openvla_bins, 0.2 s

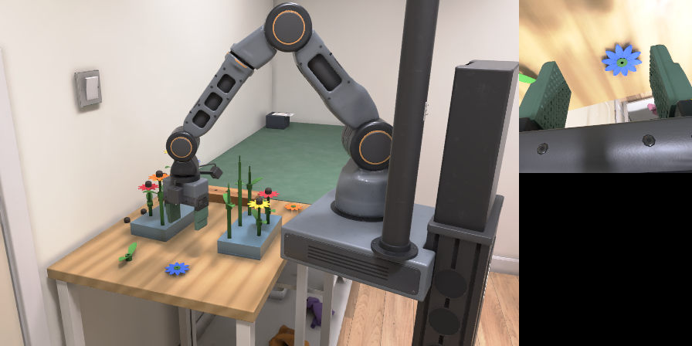R -173 111 1057, -1 95 32, 87 16 -46, 70. Base. Camera 544, 1 -95 -31

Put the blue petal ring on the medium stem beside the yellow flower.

120 158 109 128 118 124 189 128 128 128
